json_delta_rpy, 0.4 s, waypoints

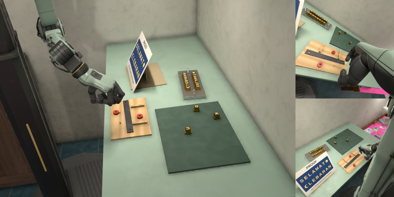R 196 -242 114, 0 0 -100, 84 -54 0, 21, tips 22 28 129, 23 84 130, 7 53 89, -13 48 80. Base. Camera 39 -1171 757, 27 78 -56, 92 -38 -8

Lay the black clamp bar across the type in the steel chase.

{"arm": {"position": {"x": 0.3, "y": -0.3, "z": -0.1}, "thumb": {"thumb_x": 0.0, "thumb_y": 0.6, "thumb_z": -0.1}, "middle": {"middle_x": 0.0, "middle_y": 0.0, "middle_z": 0.1}, "ring": {"ring_x": 0.0, "ring_y": -0.2, "ring_z": 0.4}}, "base": {"forward": -20.4, "left": -1.6, "turn_left": 9.4}}
